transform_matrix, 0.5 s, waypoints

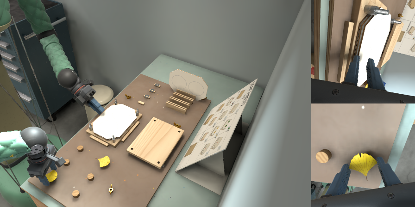R 609 -203 38, 0 0 -100, 39 -92 0, 55. L 569 146 62, 82 1 -57, 57 0 82, 16. Base. Camera 1178 -439 888, -35 64 -69, 86 51 3
right matrix: 0.919 0.395 0.001 0.609 0.395 -0.919 0.000 -0.203 0.000 0.000 -1.000 0.038; gripper: 0.055
left matrix: -0.009 0.570 0.821 0.569 1.000 0.005 0.008 0.146 0.000 0.821 -0.570 0.062; gripper: 0.016
base: 0.000 0.000 0.000

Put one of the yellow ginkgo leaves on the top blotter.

right matrix: 0.919 0.395 0.001 0.609 0.395 -0.919 0.001 -0.203 0.001 -0.001 -1.000 0.038; gripper: 0.051
left matrix: 0.192 0.638 0.746 0.573 0.977 -0.197 -0.083 0.163 0.094 0.744 -0.661 0.125; gripper: 0.024
